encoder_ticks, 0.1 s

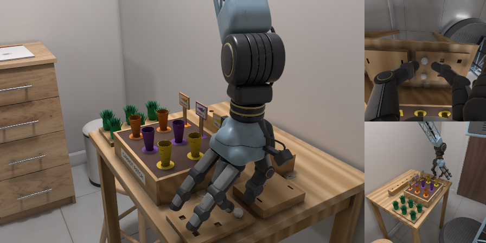R joints -35 83 -35 121 -61 -41 -108, 490 -19 57, 0 0 -100, -98 -21 0, 26, tips 0 -26 176, 30 125 157, 0 24 178, -30 124 157. Torso joints 814. Camera 217 -503 472, 28 87 -42, 95 -31 0
1648,2997,1649,3425,1353,1581,821,26,0,-26,176,30,125,157,0,24,178,-30,124,157,814

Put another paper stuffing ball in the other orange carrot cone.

1647,3016,1655,3411,1377,1581,811,24,0,-26,176,30,125,157,0,23,178,-30,124,157,815
